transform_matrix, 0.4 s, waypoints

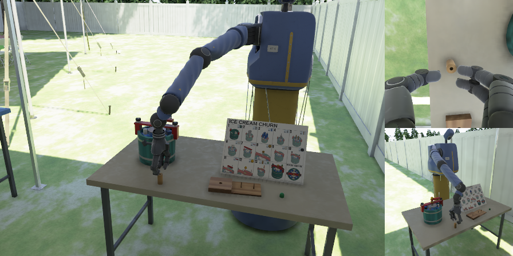R 996 -514 76, -4 -1 -100, -100 2 4, 31, tips 0 -28 158, 15 26 160, -15 26 160. Base. Camera 2317 -8 822, -91 -24 -35, -26 97 1
matrix: -0.023 -0.999 -0.041 0.996 -1.000 0.023 -0.006 -0.514 0.007 0.041 -0.999 0.076; gripper: 0.031; thumb: 0.000 -0.028 0.158; index: 0.015 0.026 0.160; middle: -0.015 0.026 0.160
base: 0.000 0.000 0.000

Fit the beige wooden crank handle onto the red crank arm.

matrix: -0.030 -0.998 -0.046 0.993 -1.000 0.030 -0.003 -0.517 0.005 0.046 -0.999 0.031
